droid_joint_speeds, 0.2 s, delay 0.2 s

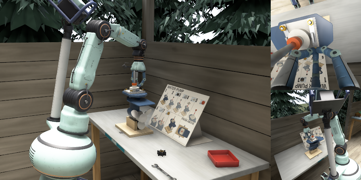R joints -22 4 96 -7 76 -24, 384 131 1000, -9 -8 -99, 67 73 -12, 1, tips 0 -8 144, 9 4 145, -7 4 144. Torso joints 141. Base. Camera -430 -1376 1313, 46 87 -20, 88 -47 0

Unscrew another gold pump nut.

[-0.07, 0.17, -0.20, -0.11, 0.30, -1.38, 1.00, 0.000, 0.013, -0.008, -0.010, -0.008, -0.005, 0.010, -0.008, -0.010, 0.000, 0.000, 0.000, 0.00]
